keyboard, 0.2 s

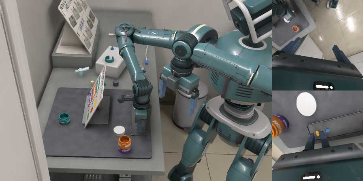R 57 964 1004, -1 100 0, 0 0 100, 21. L 159 654 799, 0 100 0, 70 0 -71, 110. Base. Camera 1880, 3 61 79, 100 -4 0

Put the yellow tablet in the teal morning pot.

R> f7
